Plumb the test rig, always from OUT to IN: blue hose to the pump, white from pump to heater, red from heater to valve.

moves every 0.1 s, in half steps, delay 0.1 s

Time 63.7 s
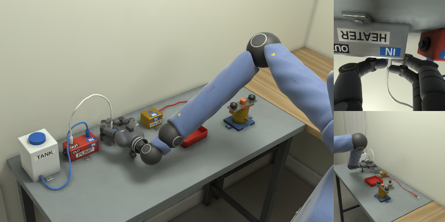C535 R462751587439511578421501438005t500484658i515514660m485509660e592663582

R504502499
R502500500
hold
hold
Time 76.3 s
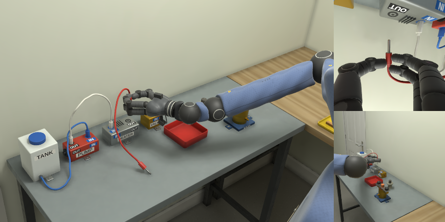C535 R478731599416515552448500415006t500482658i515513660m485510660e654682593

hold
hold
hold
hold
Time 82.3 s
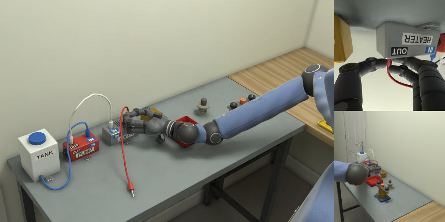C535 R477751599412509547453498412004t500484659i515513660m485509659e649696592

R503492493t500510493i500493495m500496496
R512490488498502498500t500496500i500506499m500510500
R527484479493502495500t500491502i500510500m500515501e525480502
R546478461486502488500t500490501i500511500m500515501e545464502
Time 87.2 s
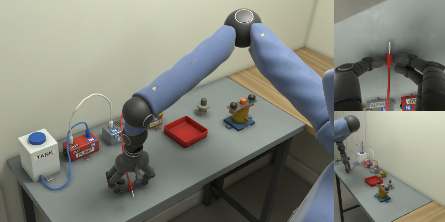C535 R486767521495598518404500471023t500477659i515523660m485522660e568636563

Ri500495500m500495500
Rt500503500i500495500m500495500
Rt500503500i500495500m500495500
Rt500503500i500495500m500495500
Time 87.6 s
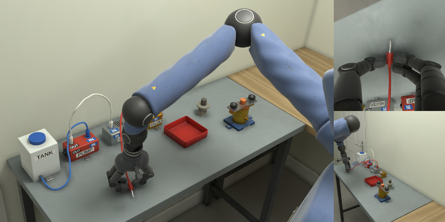C535 R485767522495598518404500471013t500481659i515517660m485516660e568636563

Rt500499500i500500499m500495500
Rt500498499m500495500
Rm500494499
Rm500494499
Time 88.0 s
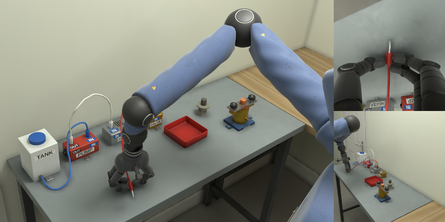C535 R485767522495598518404500471012t500480659i515517660m485512661e568636563

Rm500494499
Rm500494499
Rm500494499
Rt500505498i500498499m500498498
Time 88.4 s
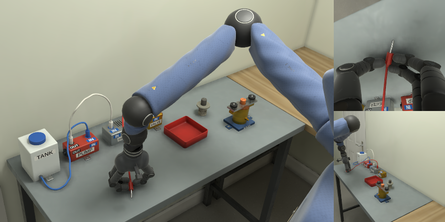C535 R485767522495598518404500471011t500478659i515517660m485507661e568636563

Rt500509497i500495498m500496497
Rm500496496
Ri500495498
Rm500494497
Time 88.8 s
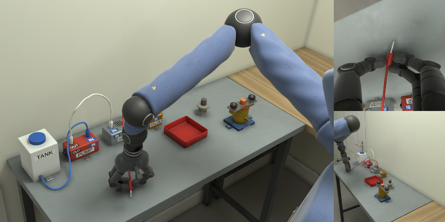C535 R485767522495598518404500471009t500481658i515517660m485508661e568636563

R502496498
R502484500505500503500
R503468504509498506500
R505446519515494514500e529460501
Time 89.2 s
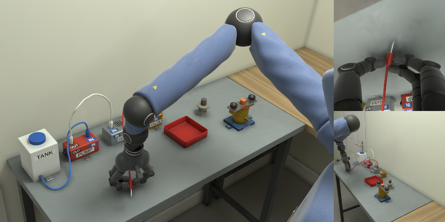C535 R486764523492597521405499470008t500481659i515517660m485508661e570634563

R511432537518488519500e558452516
R514434558517482525500e590464537
R518444576515478528500e615482553
R520454588515478528500t500507497i500494498m500493496e629500560
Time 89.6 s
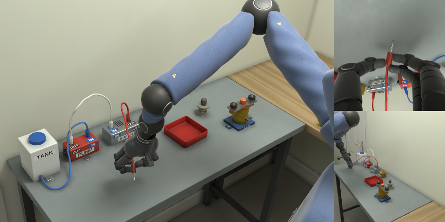C535 R488751535472591530410487458008t500481659i515516660m485508661e587625569

R518462590515478528500t500508496m500492496e632516560
R518468590519480527500t500509495i500493497m500492495e632530558
R518470592523484528500m500491495e629536550
R518474592525488528500e621544543
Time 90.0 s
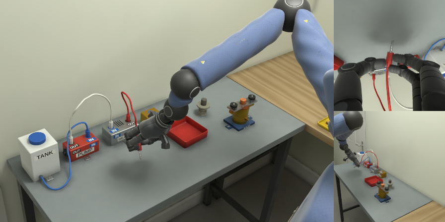C535 R491744555450579536421477443007t500482658i515516660m485508661e614629580

R518476588527490528500t500509496i500493497e615554539
R517478584529494525500e606558534
R517480584531498525500e601562529
R516482580533500525500e589564523
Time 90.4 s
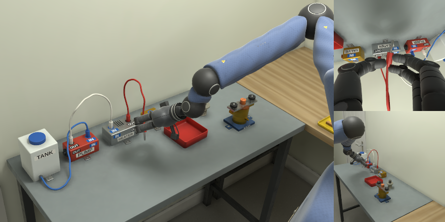C535 R494739572437563546428475435007t500482658i515516660m485508661e631636586

R518482576535502524500e587568519
R517480572534506520500e574574517
R518482568533510516500e564580515
R517482562533516512500e536560510
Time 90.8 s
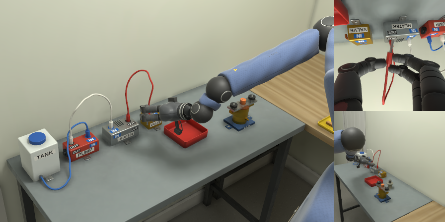C535 R498734592431537562429482432007t500482658i515516660m485508661e650653590

R518484558532522509500
R513482549529526503500
R509484539524528500500
R503488528516526499500
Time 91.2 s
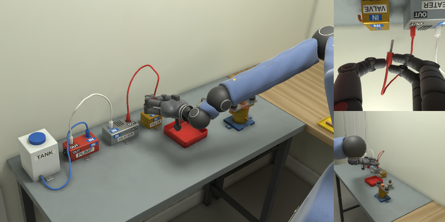C535 R501731603441523577420492441007t500482658i515516660m485508661e649658591

R500492522512522500500
R498496523510520498500
R489496530508518499500
R487502541506518497500
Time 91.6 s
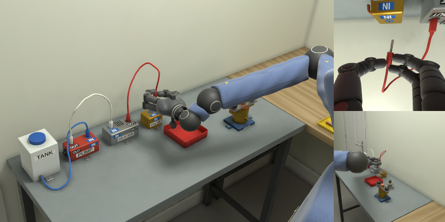C535 R502730611456517588411498455007t500482658i515516660m485508661e646683593

R484500535506512499500t500508496m500492496
R487502521i500494497
R491494508
Rt500509496i500493497m500491495
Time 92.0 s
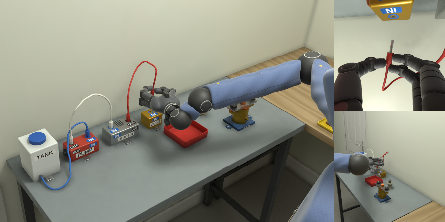C535 R500731617461514591408500460007t500482658i515516660m485508661e642683593

R502496498t500507497i500495498m500493496
hold
hold
hold
hold
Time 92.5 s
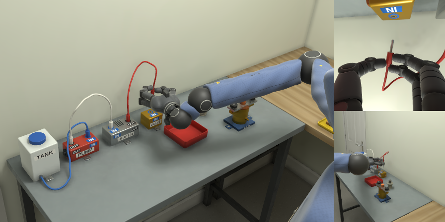C535 R500731617460515591408500460007t500482659i515516660m485508661e642683593

hold
R499500496
R499504496500502498500
R497506496501502496500
R499510496501500496500
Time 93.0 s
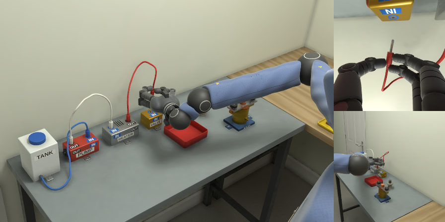C535 R500732617461515591408501461007t500482659i515516660m485508661e642684593

R497506496
R499506496499500496500
R499506496499500496500
R500510498499500496500
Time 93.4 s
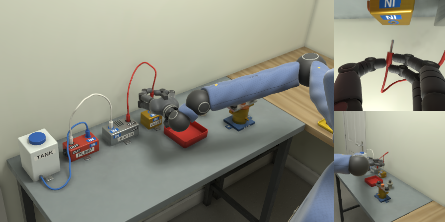C535 R500735617462516591408504460007t500482659i515516660m485508661e641687593

R498506498
R497508496502500498500
R499506496502500498500
R499506496
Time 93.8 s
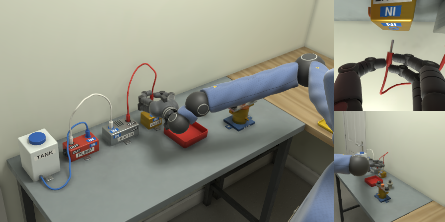C535 R499737617462516591408506460007t500482659i515516660m485508661e640685593

R500508498500500498500
R500508498
R499506496
R499508496
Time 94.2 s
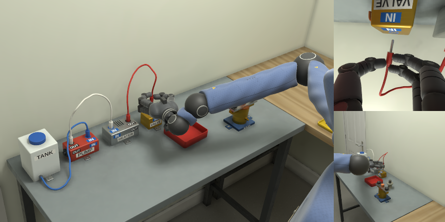C535 R499739617462517591408506460007t500482659i515516660m485508661e639685593

R499508496
R500508498
R500504498
R502504498
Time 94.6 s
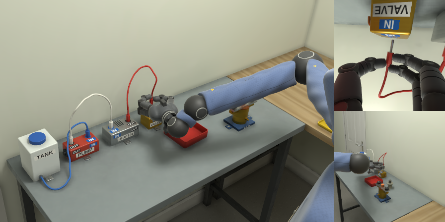C535 R499742617462517591408506460007t500482659i515516660m485508661e637683593

R501504496
R499504496
R499506496
R499508496
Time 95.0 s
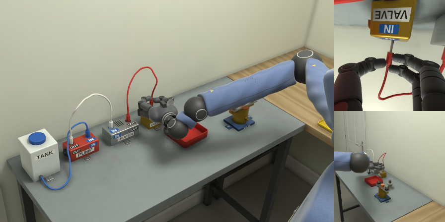C535 R499743617462517591408506460007t500482659i515515660m485508661e636682593

R499508496
R497506496
R497506496
R497508496i500495497m500492496
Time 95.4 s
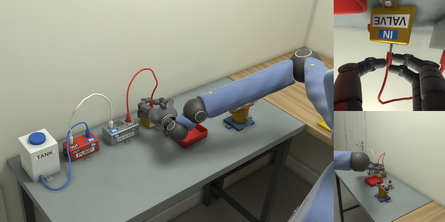C535 R499745617462516591408506460007t500482659i515515660m485508661e635682593

Rt500509496i500494497
R500496498t500509495m500491495
Rt500510495i500493497
hold
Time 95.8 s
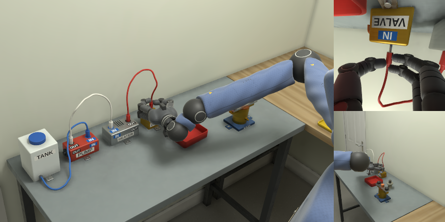C535 R499745617462517591408506460007t500482659i515515660m485508661e635682593

hold
hold
hold
R500500498t500512494i500491496m500489494
R500504498502500498500t500519489i500485492m500483490
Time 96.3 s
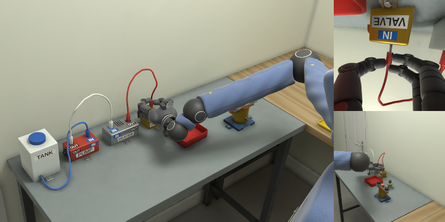C535 R499745617462517591408506460007t500482659i515515660m485508661e635682593

R500514498t500524484i500481489m500479486
R500522498
R500524498i500480488m500478486
R502528498
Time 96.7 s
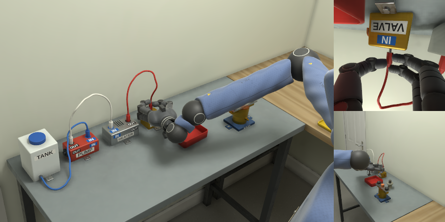C535 R499748617462516591408507460005t500484658i515515660m485508661e633680593

R502536500
R502540500
R502534498
R500540498
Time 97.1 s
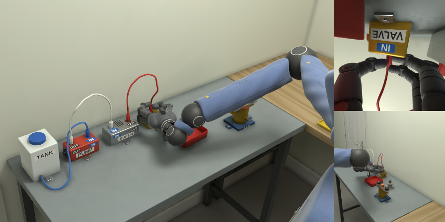C535 R499750617462516591408506461005t500484658i515515660m485508661e630679593

R500532498
R502520498
R502510500
R502502498
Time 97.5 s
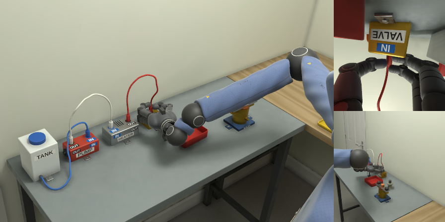C535 R499750617462517591408506460005t500484657i515515660m485508661e632681593

hold
R500502498
hold
hold
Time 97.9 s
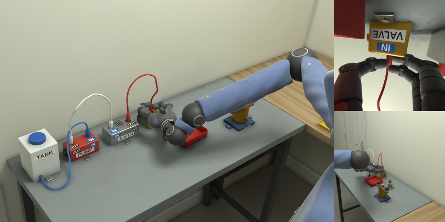C535 R499750617462517591408506460005t500484658i515515660m485508661e632680593

R501498496t500520488i500483490m500482488
R503492493t500507495i500495495m500497494
R505488483t500492500i500508499m500514499
R513482469500498500500t500487501i500513499m500519499
